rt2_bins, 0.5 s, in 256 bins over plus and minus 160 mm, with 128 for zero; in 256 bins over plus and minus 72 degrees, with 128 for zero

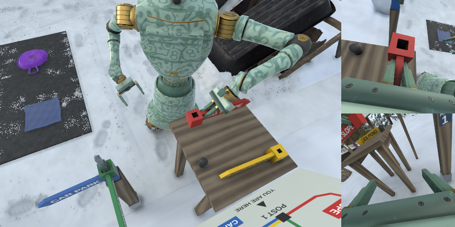R 309 -215 695, 66 68 -31, 62 -73 -28, 110. L 495 177 879, 33 -62 -71, -88 -47 0, 16. Base. Camera 977 76 1565, -56 -6 -83, -13 99 1

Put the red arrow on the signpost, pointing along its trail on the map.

0 128 128 128 128 128 128 0 128 128 128 128 128 128 254 158 155 111
